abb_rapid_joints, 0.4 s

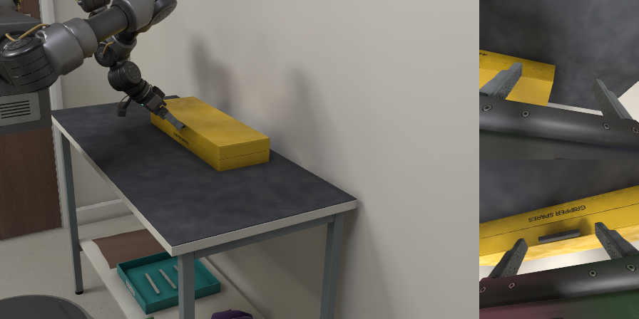R joints 111 -8 -126 117 -74 -31 42, 536 -62 885, 67 -7 -74, 11 99 0, 107. L joints 125 27 -122 123 -60 3 -5, 501 198 962, 25 -2 -97, 11 99 1, 110. Torso joints 662. Base. Camera -323 -1587 1436, 55 75 -36, 81 -59 2
T_ROB_R: MoveAbsJ [111.3,-7.7,-126.0,117.0,-73.5,-30.6,42.1], vmax, fine, tool0;
T_ROB_R: g_MoveTo 106.6;
T_ROB_L: MoveAbsJ [125.1,27.3,-122.2,123.1,-60.3,3.4,-4.6], vmax, fine, tool0;
T_ROB_L: g_MoveTo 110.0;
Set_torso [661.8];
Set_base [0.0,0.0,0.0];

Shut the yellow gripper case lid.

T_ROB_R: MoveAbsJ [121.0,-2.6,-123.6,128.8,-68.0,-21.0,43.9], vmax, fine, tool0;
T_ROB_R: g_MoveTo 109.6;
T_ROB_L: MoveAbsJ [125.0,27.2,-122.2,123.1,-60.3,3.2,-4.5], vmax, fine, tool0;
Set_base [-0.1,0.0,0.0];
